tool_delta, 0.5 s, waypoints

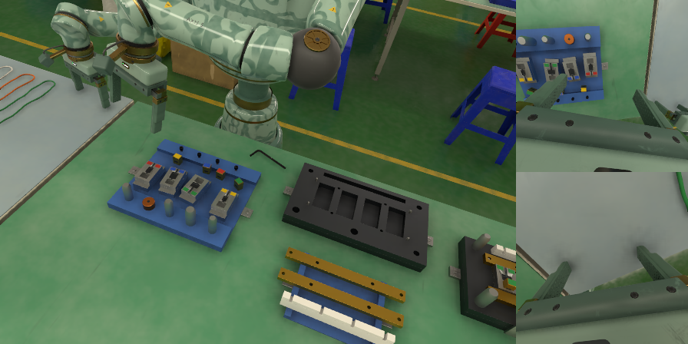R -411 630 851, 0 100 0, -80 0 60, 110. L -198 452 569, -16 99 -6, -79 -9 61, 110. Base. Camera 644, 8 73 68, 99 -11 0

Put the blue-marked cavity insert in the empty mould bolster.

R500500500 L484432500513486467500 B500500500
